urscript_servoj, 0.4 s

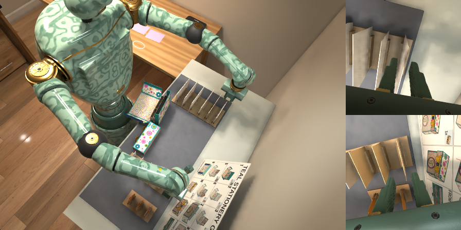R joints 94 21 -99 39 -114 101 76, 638 -269 960, -3 1 -100, 100 0 -3, 28. L joints 91 20 -87 39 121 -108 -37, 637 258 967, -4 0 -100, 100 0 -4, 22. Torso joints 342. Base. Camera 667 -402 1875, -20 41 -89, 83 55 7
servoj([1.6461, 0.3702, -1.7260, 0.6785, -1.9927, 1.7622, 1.3240]) # right
rq_move(190) # right
servoj([1.5887, 0.3567, -1.5137, 0.6883, 2.1046, -1.8801, -0.6402]) # left
rq_move(205) # left
set_torso([0.342])
set_base([0.000, 0.000, 0.0000])

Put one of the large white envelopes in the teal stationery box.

servoj([1.6462, 0.3710, -1.7260, 0.6796, -1.9927, 1.7621, 1.3244]) # right
servoj([1.5372, 0.3454, -1.5096, 0.6675, 2.0494, -1.8103, -0.6811]) # left
rq_move(204) # left
